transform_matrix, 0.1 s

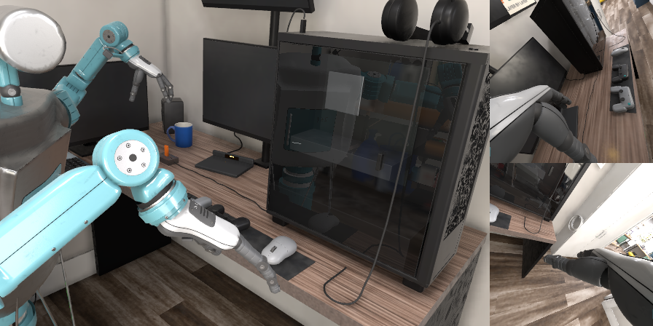R 557 -354 228, 0 0 -100, 100 0 0, 67, tips 78 52 105, 25 132 109, 4 137 116. L 321 465 303, 0 0 -100, -100 0 0, 96, tips 15 12 123, 21 -106 124, 4 -106 125. Camera 575 -824 602, 4 93 -37, 100 -3 4
right matrix: 0.001 1.000 -0.001 0.557 1.000 -0.001 0.001 -0.354 0.001 -0.001 -1.000 0.228; gripper: 0.067; thumb: 0.078 0.052 0.105; index: 0.025 0.132 0.109; middle: 0.004 0.137 0.116
left matrix: 0.000 -1.000 0.000 0.321 -1.000 0.000 0.000 0.465 0.000 0.000 -1.000 0.303; gripper: 0.096; thumb: 0.015 0.012 0.123; index: 0.021 -0.106 0.124; middle: 0.004 -0.106 0.125

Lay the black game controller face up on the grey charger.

right gripper: 0.031; thumb: 0.060 0.101 0.075; index: 0.027 0.142 0.098; middle: 0.004 0.152 0.103
